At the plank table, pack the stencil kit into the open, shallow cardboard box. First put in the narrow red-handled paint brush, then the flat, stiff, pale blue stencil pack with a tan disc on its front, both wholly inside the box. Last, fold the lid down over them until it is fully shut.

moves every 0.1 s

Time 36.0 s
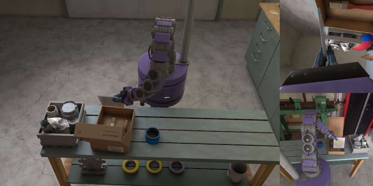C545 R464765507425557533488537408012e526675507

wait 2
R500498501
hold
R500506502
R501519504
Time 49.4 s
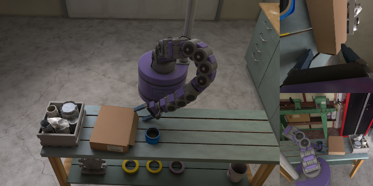C545 R498808513413550502450413502093e588729511

hold
R501487501
R503474501
R505464501
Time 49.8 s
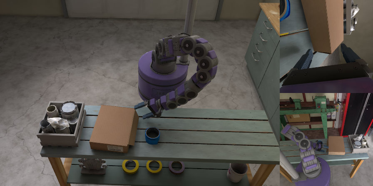C545 R499800514413550503450413502093e588722512

R506459501
R507454500
R506452501
R505455502
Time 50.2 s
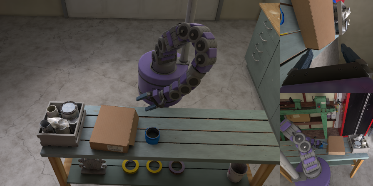C545 R502781513414551502449414502093e585699516

R505458502
R504467501
R502477500e492478510
R500487501
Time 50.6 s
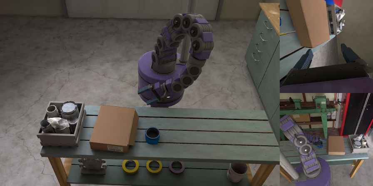C545 R504769513414550502450414502093e579682522

hold
hold
R499499500500500500500
R499499501
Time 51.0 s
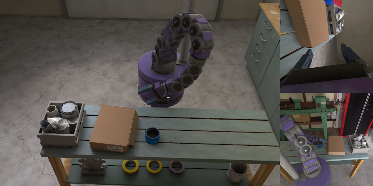C545 R504769513413550503450413501093e579682523

hold
hold
hold
hold
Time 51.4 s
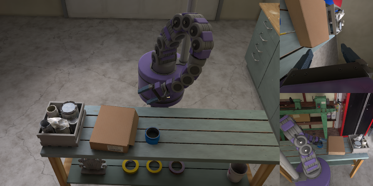C545 R504769514413550503450413501093e579682523

hold
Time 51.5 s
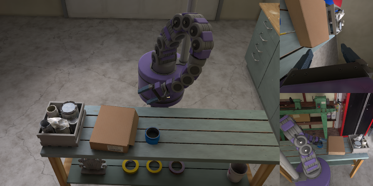C545 R504769513413550503450413501093e579682523

hold
hold
hold
hold
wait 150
done
